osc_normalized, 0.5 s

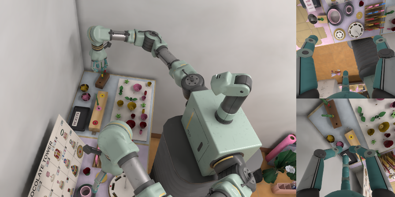R 418 -609 241, 0 1 -100, -18 98 1, 21, tips 0 -18 147, 16 9 147, -16 9 147. L 446 98 459, 0 0 -100, 0 -100 0, 142, tips 0 82 147, 71 -41 147, -71 -41 147. Base. Camera 506 425 1291, -23 -58 -78, -96 24 11

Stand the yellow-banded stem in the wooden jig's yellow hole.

[-0.086, -0.494, -0.068, 0.000, 0.000, 0.000, 0.71, 0.000, 0.000, 0.000, 0.000, 0.000, 0.000, 0.000, 0.000, 0.000, 0.000, 0.000, 0.000, 0.000, 0.000, 0.000, -1.00, 0.000, 0.000, 0.000, 0.000, 0.000, 0.000, 0.000, 0.000, 0.000, 0.000, 0.000, 0.000]
